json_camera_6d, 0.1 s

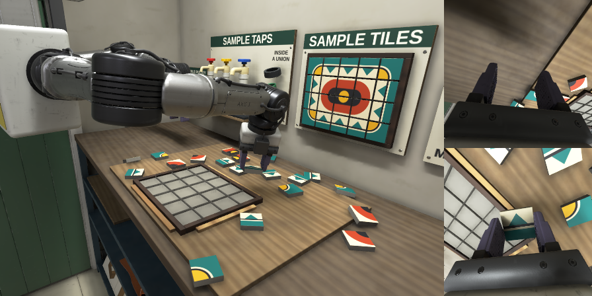R 82 39 701, -14 84 53, 99 11 8, 47. L -173 -125 1073, -2 95 32, 72 23 -65, 60. Base. Camera 352, 2 -95 -32
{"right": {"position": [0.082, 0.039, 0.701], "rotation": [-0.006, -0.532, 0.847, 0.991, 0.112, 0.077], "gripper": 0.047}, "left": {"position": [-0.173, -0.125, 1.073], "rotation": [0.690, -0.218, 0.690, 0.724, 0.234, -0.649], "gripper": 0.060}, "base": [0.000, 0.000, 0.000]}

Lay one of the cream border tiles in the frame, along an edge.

{"right": {"position": [0.052, 0.052, 0.664], "rotation": [-0.256, -0.590, 0.766, 0.948, 0.003, 0.319], "gripper": 0.039}, "left": {"position": [-0.173, -0.126, 1.073], "rotation": [0.690, -0.218, 0.690, 0.724, 0.235, -0.649], "gripper": 0.060}, "base": [0.000, 0.000, 0.000]}
